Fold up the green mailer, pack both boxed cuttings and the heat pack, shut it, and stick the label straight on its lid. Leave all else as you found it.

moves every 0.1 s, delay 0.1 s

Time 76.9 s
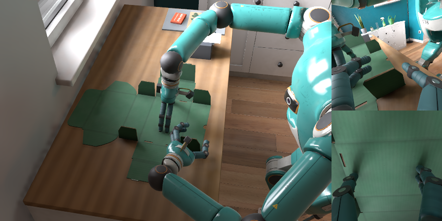C545 R497732481495600501478500402126t500426646i512573647m488573646e544667539 L518725447547521586580531449067t500542642i512458643m488459643e548701350

Rt500507502
hold
L498501499500500499500
Ri500496501 L498500499
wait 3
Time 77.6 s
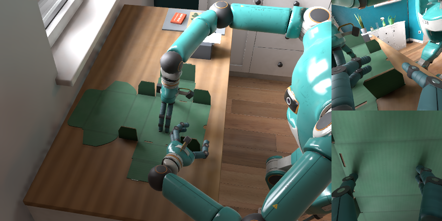C545 R497733481495600501478500402126t500425645i512573646m488573646e544667539 L518724447547521586580531449067t500542642i512458643m488459643e548701349

L495501498
L491501496500499500500
L488500498
L487497501
L484489504503499499500e495506510
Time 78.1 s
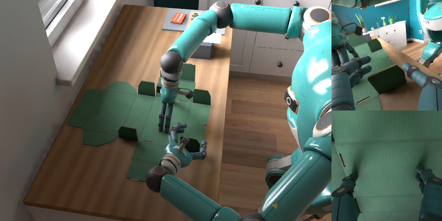C545 R497733481495600501478500402126t500425645i512573646m488573646e544667539 L515724446546521586580531449067t500542642i512458643m488459643e547701350

L480482504506498499500e496510512
Ri500496502 L476482503507497498500e496512515
L473484504507496498500t500495500e494510517
L470488505506494499500e493509517
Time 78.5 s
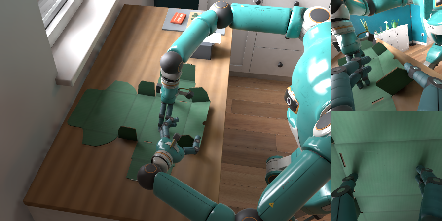C545 R496733481495600501477500403126t500426645i512573646m488574646e544667539 L507716447544513589583533454072t500547642i512458643m488459643e544705357

L468492505505492500500t500493499e494510517
Rt500507503 L467497505505491500500t500493499e495509516
L468502504504490500500t500493499
L472506503503491500500t500494500
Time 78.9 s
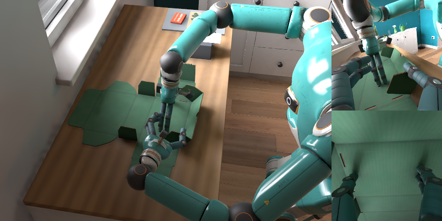C545 R496733481495600501477500403126t500426645i512573646m488574646e544667539 L495713449534506594587535466068t500543642i512458643m488459643e542708363

L478508503503493500500
L484508502
L490507501500498500500
L494505501t500500501
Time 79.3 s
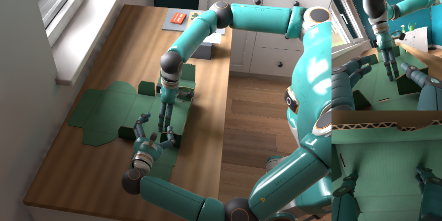C545 R496733481495600501477500403126t500426646i512573646m488574646e544667539 L487714450526503596590535474064t500539642i512458643m488459643e541709366

L497503500t500501500
L498493500t500502500
L496483501500499499500t500502500
L485482504498495490500t500502500
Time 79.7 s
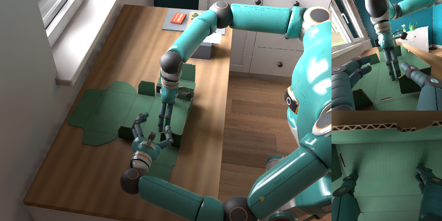C545 R496733481495600501477500403126t500426646i512573646m488574646e544667539 L486713451525503597590535475064t500540642i512458643m488459643e541708366

Rt500506502 L474488508495490480500t500502500
L466495511493486474500t500502500e493493507
Ri500496502 L462500511492484471500e490493510
L461502512492484470500
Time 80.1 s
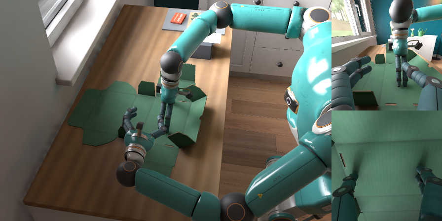C545 R496733481495600501477500403126t500426646i512573646m488574646e544667539 L477707454513505599599510486067t500542642i512458643m488459643e538705367

L462503511492485471500
L469502509493488477500
L478502506495491484500
L488502503498495491500
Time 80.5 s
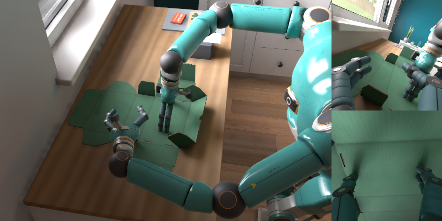C545 R496733481495600501477500403126t500426646i512573647m488574646e544667539 L462707458496514599595469508067t500542642i512458643m488459643e533699372

hold
hold
Ri500496502
hold
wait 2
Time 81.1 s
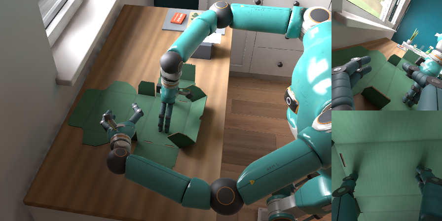C545 R496732481495600501477500403126t500426646i512573647m488574646e544667539 L459708459493516599592462512067t500542642i512458643m488459643e532698373

Ri500496502 L498503500
hold
Rt500505502
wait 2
L498509502
L497518504500501500500
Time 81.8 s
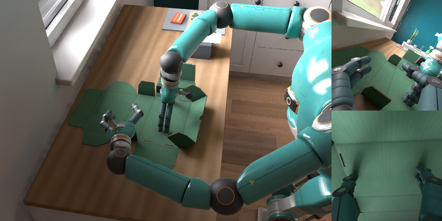C545 R496732481495600501477500403126t500426645i512573647m488574646e544667539 L459708459493516599592463512067t500542642i512458643m488459643e532699374

L497527504
L497530503500501500500
L497527502
Ri500497501 L497520501
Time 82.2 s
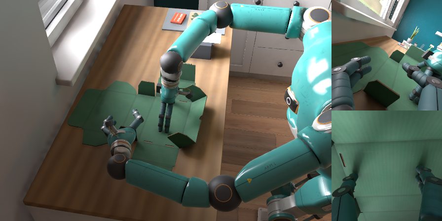C545 R496732481495600501477500403126t500426645i512573647m488574646e544667539 L459719461495516599592463511067t500542642i512458643m488459643e532703380

L497512500
hold
hold
L499501499
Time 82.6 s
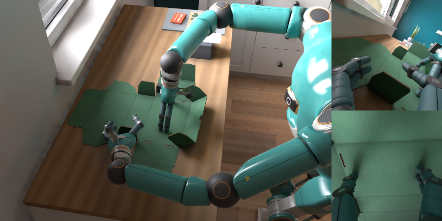C545 R496733481495600501477500403126t500425645i512573647m488574646e544667539 L459723461495516599592462511067t500542642i512458643m488459643e532703381

hold
hold
L502502499
L506502499500501500500
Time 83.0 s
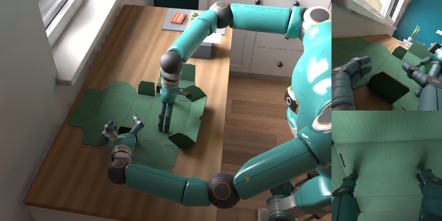C545 R496733481495600501477500403126t500425645i512573647m488574646e544667539 L459723461495516599592463511067t500542642i512458643m488459643e532704380

L509500498e505501486
L510496498
L512491496501501501500
L513487496503502502500
